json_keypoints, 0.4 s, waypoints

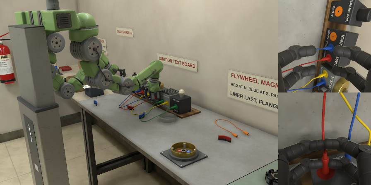R 601 -23 44, 4 29 -95, 14 94 30, 0, tips 17 -5 129, 18 4 129, -18 11 129, -18 -9 129. L 544 218 151, 66 3 -75, 75 6 66, 25, tips 19 20 131, 18 -21 130, -18 -20 130, -18 20 131. Base. Camera -551 -1405 673, 58 76 -30, 78 -62 -5
{"right": {"points": [596.3, -58.6, 159.0, 599.9, -32.8, 41.4, 602.7, -13.9, 47.4], "thumb": [17.3, -4.8, 128.7], "index": [18.4, 4.0, 128.8], "middle": [-18.4, 11.0, 128.6], "ring": [-18.4, -9.4, 128.6]}, "left": {"points": [465.6, 215.0, 241.1, 561.1, 219.8, 165.2, 527.4, 217.2, 135.8], "thumb": [18.7, 20.3, 130.8], "index": [18.4, -20.5, 130.5], "middle": [-18.4, -20.4, 130.3], "ring": [-18.4, 20.4, 130.6]}, "base": [0.0, 0.0, 0.000]}

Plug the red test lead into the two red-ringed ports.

{"right": {"points": [596.7, -58.8, 158.7, 598.5, -44.3, 37.5, 604.6, -2.6, 50.6], "thumb": [18.0, -21.4, 131.1], "index": [18.4, 21.4, 130.8], "middle": [-18.4, 20.8, 130.9], "ring": [-18.4, -20.9, 131.1]}, "left": {"points": [465.6, 215.0, 241.0, 561.3, 219.8, 165.3, 527.4, 217.1, 135.7], "thumb": [18.8, 20.1, 130.5], "index": [18.4, -20.3, 130.4], "middle": [-18.4, -20.6, 130.3], "ring": [-18.4, 20.3, 130.4]}, "base": [0.2, 0.0, 0.000]}
